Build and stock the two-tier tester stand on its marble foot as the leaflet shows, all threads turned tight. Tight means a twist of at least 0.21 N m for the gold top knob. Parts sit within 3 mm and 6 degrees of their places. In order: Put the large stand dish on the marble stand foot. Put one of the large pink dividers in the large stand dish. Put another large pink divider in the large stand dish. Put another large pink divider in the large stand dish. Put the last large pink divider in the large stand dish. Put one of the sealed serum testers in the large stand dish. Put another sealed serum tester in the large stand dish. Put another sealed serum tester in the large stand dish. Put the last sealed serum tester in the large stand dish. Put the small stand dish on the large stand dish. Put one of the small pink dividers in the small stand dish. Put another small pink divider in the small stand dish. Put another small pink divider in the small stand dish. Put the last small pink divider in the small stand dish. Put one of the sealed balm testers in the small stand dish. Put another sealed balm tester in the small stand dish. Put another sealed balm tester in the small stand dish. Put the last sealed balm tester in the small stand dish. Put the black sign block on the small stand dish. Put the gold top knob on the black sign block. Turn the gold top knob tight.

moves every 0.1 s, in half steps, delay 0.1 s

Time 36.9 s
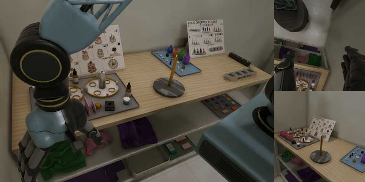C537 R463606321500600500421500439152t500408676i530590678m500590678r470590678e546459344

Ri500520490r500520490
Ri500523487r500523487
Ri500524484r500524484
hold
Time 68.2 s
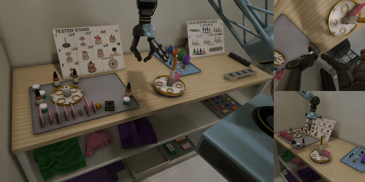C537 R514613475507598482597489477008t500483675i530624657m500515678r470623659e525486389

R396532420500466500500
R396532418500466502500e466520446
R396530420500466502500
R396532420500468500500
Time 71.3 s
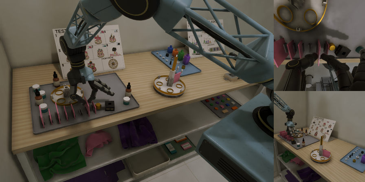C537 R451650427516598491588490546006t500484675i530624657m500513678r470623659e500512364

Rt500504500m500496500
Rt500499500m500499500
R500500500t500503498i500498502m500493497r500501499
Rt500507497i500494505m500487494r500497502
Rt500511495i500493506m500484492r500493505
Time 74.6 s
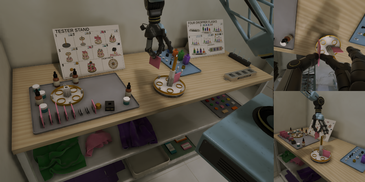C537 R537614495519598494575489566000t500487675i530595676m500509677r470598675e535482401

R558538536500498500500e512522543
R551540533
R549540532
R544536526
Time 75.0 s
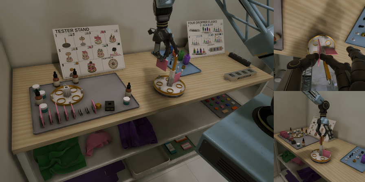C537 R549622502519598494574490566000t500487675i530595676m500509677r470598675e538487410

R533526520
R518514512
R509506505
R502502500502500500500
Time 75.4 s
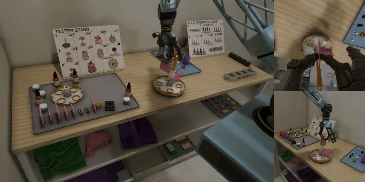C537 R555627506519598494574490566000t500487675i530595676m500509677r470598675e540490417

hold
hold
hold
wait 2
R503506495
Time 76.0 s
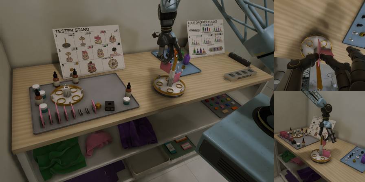C537 R555627506519598495574489566000t500487675i530595676m500509677r470598675e540490416

R507514493
R507520493498500502500
R504522497
R502528500500500500500
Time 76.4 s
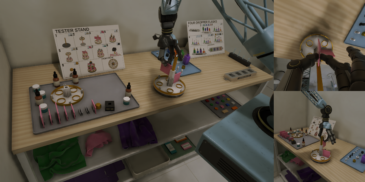C537 R556630504518598494574490566000t500487675i530595676m500509677r470598675e540491417

R500534500500500498500
R498536500498500498500
R500534502
R502528500
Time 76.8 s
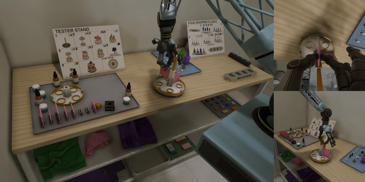C537 R556637505519598493574490566000t500487675i530595676m500509677r470598675e539495420

R502522498500500498500
R500524500500500500500
R500526500502500502500
R502522500
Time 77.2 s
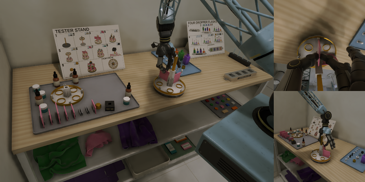C537 R556643505519598493574490566000t500487675i530595676m500509677r470598675e538498422

R500516498502500502500
R500510500
hold
hold
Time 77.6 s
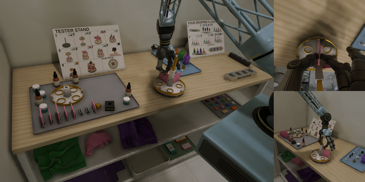C537 R556645505519598494574490566000t500487675i530595676m500509677r470598675e538500423

hold
hold
Rt500505498m500493497
Rt500501500m500499500
Rt500499500m500501500
Rt500499500
Rt500499500
Rt500499500m500501500
hold
Rt500499499
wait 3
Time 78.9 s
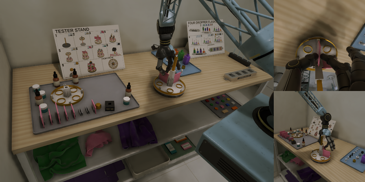C537 R556646505519598494574490566004t500485675i530595676m500512677r470598675e538500423

R498482498t500500501i500511494m500501500r500510494
R494460497t500499501i500519489m500502500r500516490
R478428487500498500500i500520488r500516490
R458412474500492500500t500499501i500518488m500502501r500516489
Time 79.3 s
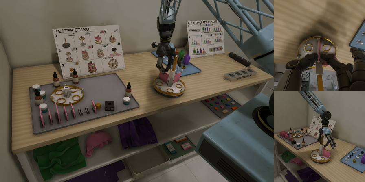C537 R555640504518598494574490566006t500484675i530608669m500513677r470609669e538497422

R431430451500472500500i500512491r500512491
R408466434500450500500i500508494r500508493e477460424
R395496426500436498500r500504496
R395506424500432498500i500502498r500503498
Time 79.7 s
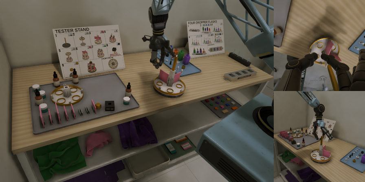C537 R540628494519598500555490583008t500483676i530624658m500515678r470622659e537486408

R395508424500432498500
R394508422500432498500i500501499
R392510420500432500500i500504496
R394510422500432500500
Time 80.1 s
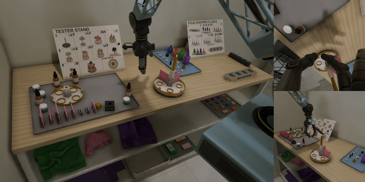C537 R517630478518598509508489599009t500483676i530622660m500515678r470625657e532482395

R397510423500434500500
R395510424500434500500
R395508424500432500500
R397508423500432502500
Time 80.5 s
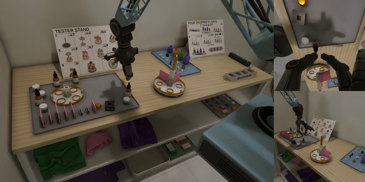C537 R495632462512598517460489591009t500483676i530622659m500515678r470625657e529480385

R397508425498432502500
R397508425498432500500
R397510425500432500500
R397510425500434502500
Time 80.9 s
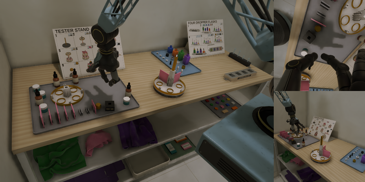C537 R472634447503598520421490561009t500483676i530622659m500515678r470625657e527480380

R397508425500434502500
R395508428500432502500
R395510426498432502500
R397510425498432502500
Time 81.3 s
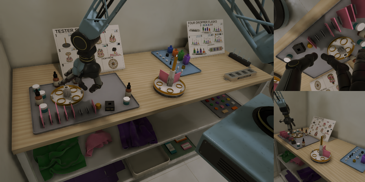C537 R450636431493598520402490516009t500483676i530622659m500515678r470625657e524483379

R397508429499432504500
R402510431499436504500
R413514441498444502500
R431518453500456502500
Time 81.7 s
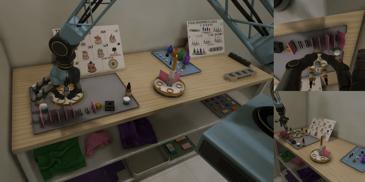C537 R428638416484598513406489469009t500483676i530622659m500515678r470625657e520489382

R460522475500474502500
R486524490498490502500
R500516500
hold
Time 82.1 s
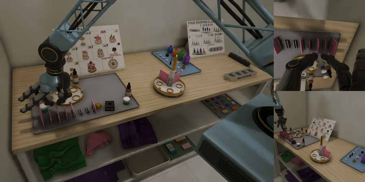C537 R421643411482598511412489453009t500483676i530622659m500515678r470625657e516495385

R500500500
Re497498492
hold
hold
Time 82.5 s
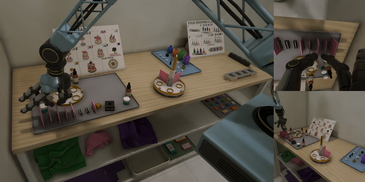C537 R421643411481598510412488454009t500483676i530622659m500515678r470625657e515496385

hold
hold
R502516500500500498500
R502532502499500496500
R502538502499502496500
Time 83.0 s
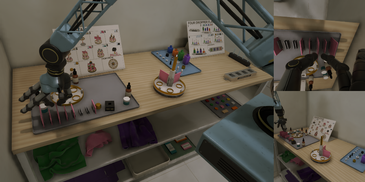C537 R421644411482598510412488454009t500483676i530622659m500515678r470625657e515496385

R502528500
R502514498500500500500
hold
hold
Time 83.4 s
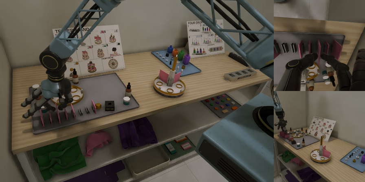C537 R421650411484598510412490454009t500483676i530622659m500515678r470625657e512500385

hold
Rt500502500i500503497m500497500
Rt500505500m500494500
Rt500505500
Rt500505500i500503497m500494500
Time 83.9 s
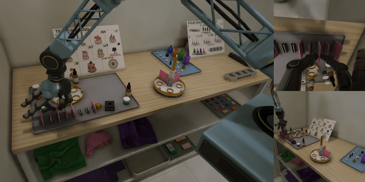C537 R421650411483598510412490454003t500486676i530621660m500511679r470625657e512501385

Rt500502499m500496498
Rt500506497i500501499m500489495r500496503
Rt500510495i500497502m500483491r500493506
Rt500511495i500494505m500482491r500493506
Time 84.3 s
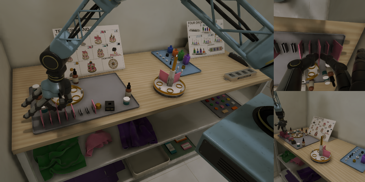C537 R421650411484598510412490454000t500487676i530620661m500510678r470622659e512500385

Rt500511495i500493505r500492506
Ri500495503r500492506
Ri500496503r500492506
Ri500493504r500492505
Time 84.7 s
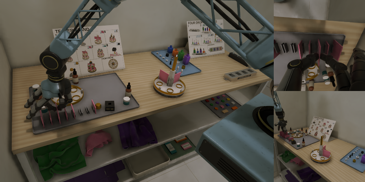C537 R421650411484598510412490454000t500488675i530610668m500509678r470613666e512501385

Ri500493504r500492505
R500496502i500496502r500493504
R500482502i500495502r500492504
R500460500i500495503
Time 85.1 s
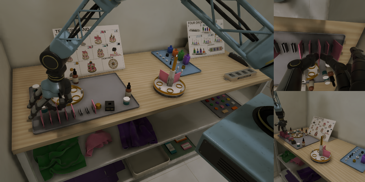C537 R421650411484598510412490454000t500488675i530604672m500509678r470604672e512500385

R504426499i500494503r500494503
R515402504i500495502r500495502
R553416521500498500500
R596446537500494500500i500497501
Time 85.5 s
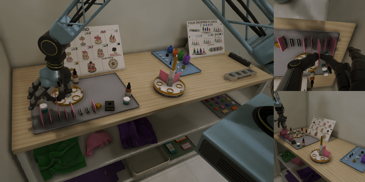C537 R423634412483598510412489454000t500488675i530597675m500509678r470596676e518492384

R624476549500494498500
R630486551500494500500
R632492548500492500500
R632492548500492498500
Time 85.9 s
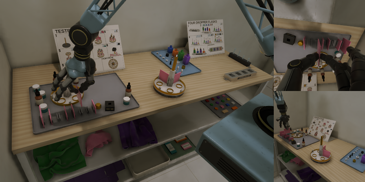C537 R448629421482598510414489450000t500488675i530595676m500509678r470595676e534477390

R632492550500494498500
R630494549500494498500
R628494549500494498500
R626492547498494500500
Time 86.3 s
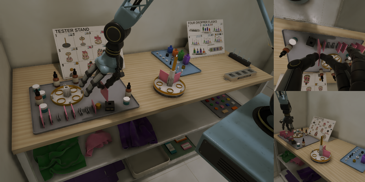C537 R476627431481598510417490445000t500488675i530595676m500509678r470595676e550468397

R621492546498494500500e581474529
R617494544500494500500
R617494544500494498500e569478515
R624492547500494498500e568478509
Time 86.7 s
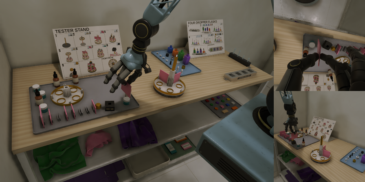C537 R501626440480598509420489442000t500488675i530595676m500509678r470595676e568462403

R630492549500494500500e570478507
R630492549500494500500e570482507
R630494551500494498500e565484505
R626494551500494498500e561488504
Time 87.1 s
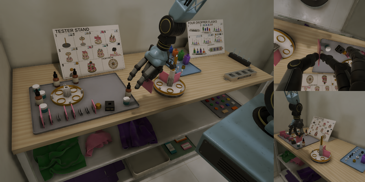C537 R528624450480598508422489438000t500488675i530595676m500509678r470595676e583457404

R616496551500494500500e558492510
R602498552500494500500e557498516
R592502554
R583504557500498498500
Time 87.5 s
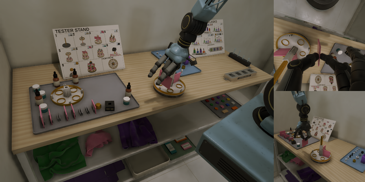C537 R552624461479598507425489435000t500488675i530595676m500509678r470595676e596456407

R575506558500498500500
R567508559
R559510559
R550510558
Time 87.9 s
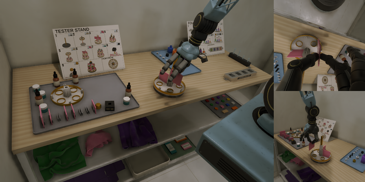C537 R567625473479598506426488434000t500488675i530595676m500509678r470595676e607458413

R541510549
R532508538502500498500
R517504524
R505502509
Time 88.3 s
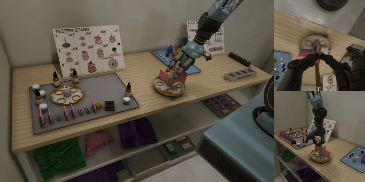C537 R575627482479598506426489434000t500488675i530595676m500509678r470595676e613462419

hold
hold
hold
hold
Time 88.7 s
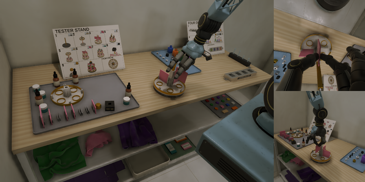C537 R576627483480598507426489434000t500488675i530595676m500509678r470595676e613463419

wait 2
R497506505
R493514507498498500500
R495520507
R498522502
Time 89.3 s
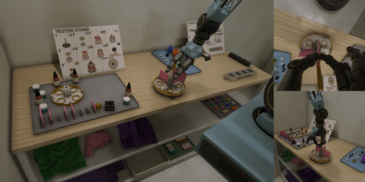C537 R575629484480598506426489433000t500488675i530595676m500509678r470595676e612464421

R500528500e495516521
R500536500502500502500e497520525
R500538500e504522528
R500532500502500502500
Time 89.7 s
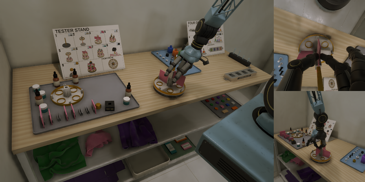C537 R575636484479598506426488433000t500488675i530595676m500509678r470595676e612467426

R500526500502500502500
R500524500
R500524500
R498526498500500498500
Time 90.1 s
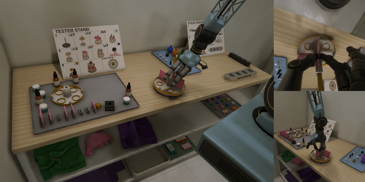C537 R575641484478597507427489433000t500488675i530595676m500509678r470595676e613471430

R498524500498500498500
R498518500498500498500
hold
hold
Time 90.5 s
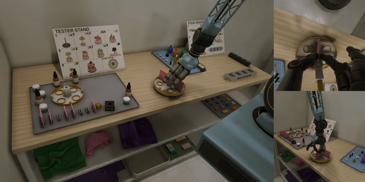C537 R575646484480598506426488433000t500488675i530595676m500509678r470595676e612474434

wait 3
Rt500505498m500491497
Rt500501500m500499500
Rt500499500m500501500
R500502500
Rt500499499m500500499
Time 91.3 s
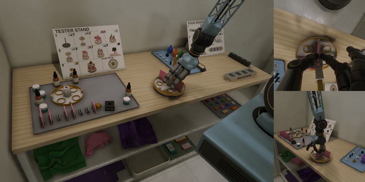C537 R575646484480598506426489433001t500487676i530595676m500511679r470595676e612474434

Rt500499500m500501500
Rt500497500m500503500
Rt500497500
hold
Rt500499500i500513493r500513493
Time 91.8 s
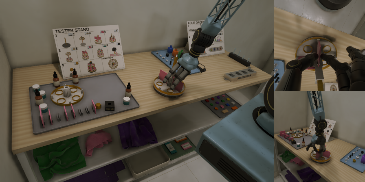C537 R575646484480598506426489433006t500484675i530595676m500513678r470595676e612475434

Ri500520489m500501500r500517491
Ri500520488r500517490
Ri500517488r500515490
Ri500511491r500513490
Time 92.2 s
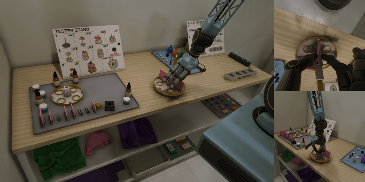C537 R575646484480598506426489433008t500483675i530612667m500515678r470610668e612475434

Ri500507494r500510492
R500490498i500504497r500506495
R497472496
R483456476i500501499
